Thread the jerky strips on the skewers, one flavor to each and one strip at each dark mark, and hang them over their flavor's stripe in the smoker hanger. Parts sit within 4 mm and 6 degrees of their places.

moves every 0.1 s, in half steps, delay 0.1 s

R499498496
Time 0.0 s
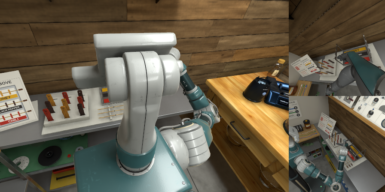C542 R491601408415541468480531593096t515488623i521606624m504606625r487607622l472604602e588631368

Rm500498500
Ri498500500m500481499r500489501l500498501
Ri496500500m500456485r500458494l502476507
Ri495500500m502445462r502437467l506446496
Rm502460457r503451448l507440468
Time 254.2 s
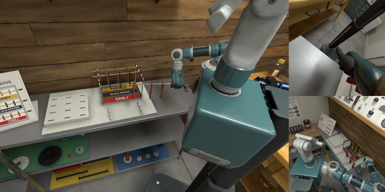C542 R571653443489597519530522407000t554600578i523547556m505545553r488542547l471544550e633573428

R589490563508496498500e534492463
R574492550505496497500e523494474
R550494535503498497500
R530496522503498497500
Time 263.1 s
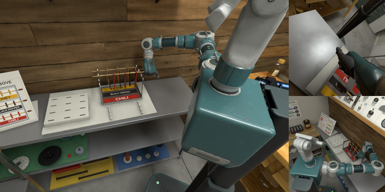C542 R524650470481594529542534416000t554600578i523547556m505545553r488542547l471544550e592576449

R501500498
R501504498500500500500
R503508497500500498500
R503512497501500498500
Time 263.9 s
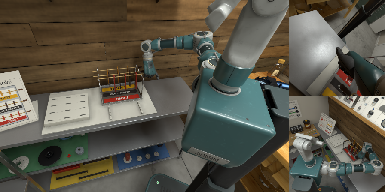C542 R524654470484594529543533416000t554600578i523547556m505545553r488542547l471544550e590576450

R502506500e490500502
R502504500501500498500
R501504498
R501502498
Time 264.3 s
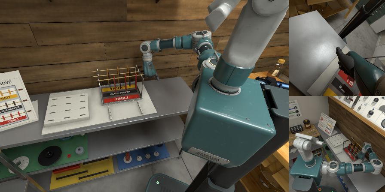C542 R525656471486594530544533417000t554600578i523547556m505545553r488542547l471544550e589576450

hold
hold
hold
R501498496500498500500t501499500i500501499m500501500r500501500l500500501
Rt505498501i500501508m500501510r500501511l500501506
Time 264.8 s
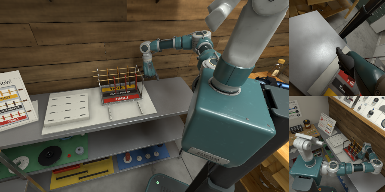C542 R525656471486594530544533417000t554600578i523547556m505545553r488542547l471544550e589576450

R500498498500500500500t508496502i500506516m500507521r500506523l500502514
R501498498t508496502i500506520m500509525r500507525l500503515
Ri500504513m500507517r500508519l500503511
Rt503499500i500503507m500503509l500503505
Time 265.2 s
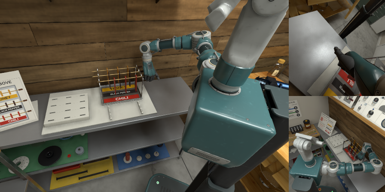C542 R525656471486594530545533417000t563596580i523551574m505551577r488547572l471546565e588576450

Ri500502503m500502504
Rm500502502
R500500498
R501502498
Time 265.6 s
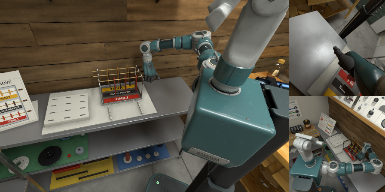C542 R525656471486594530544533417000t565596580i523553579m505554583r488551578l471548568e588576450

R501506496499500502500
R502510493499500504500
R504512491499502504500
R506512484
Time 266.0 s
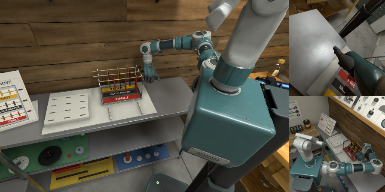C542 R525658471484594529544533416000t565596580i523554579m505554583r488551578l471548568e589576450

R509512477
R511512470
R514508472
R520504479500504502500
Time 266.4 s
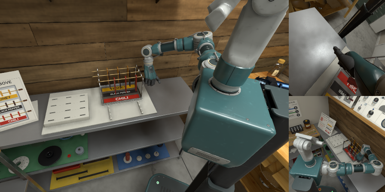C542 R526660466484594529543533416000t565596580i523554579m505554583r488551578l471548568e591577449

R531496491500508500500
R544488502500514500500
R549484509502516500500
R550482513501516498500
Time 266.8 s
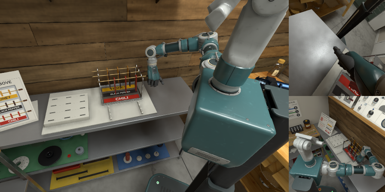C542 R533659465486594531537534413000t565596580i523554579m505554583r488551578l471548568e597576448

R546482512501516498500
R538482513500514498500
R526482514500510500500m499500500
R510484514500506500500
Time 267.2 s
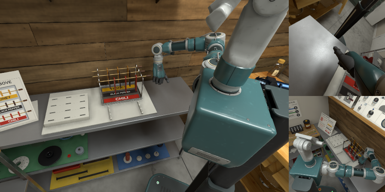C542 R542656469490594532528534410000t565596580i523554579m505554583r488551578l471548568e605575445

R498486511i501500500
R494490508m499500500
R495494505i502501501m498500500
Ri502501501
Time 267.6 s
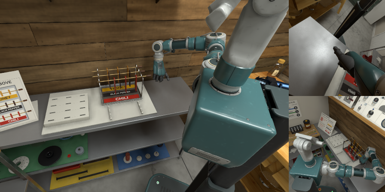C542 R542654471491594532527534410000t565596580i523552578m504554583r488551578l471548568e606575445

Rm497500500
Ri503501501
Rm497500500
Ri503502501m496500500
R499498496i503502501
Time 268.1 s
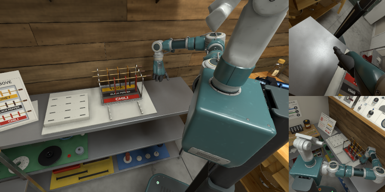C542 R542654471491594533527534410000t565596580i523549577m504553583r488551578l471548568e605575445

Ri504502501m496500499
R497498495i503503502m496500499
R492498494i504502501
R488498493i503504502m496501500
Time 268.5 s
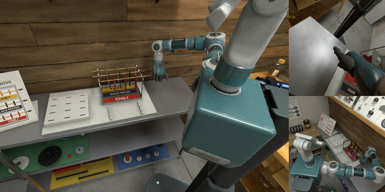C542 R541654471491594533527534410000t565596580i524547575m504551581r488551578l471548568e605575445

R486498491i504503502
R484500492i503504503
R484498492
R482498492
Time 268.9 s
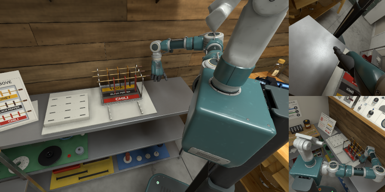C542 R538654470491594533527534410000t565596580i525546574m504550581r488551578l471548568e603575446

R484498492
R484498492
R488498495
R491498496
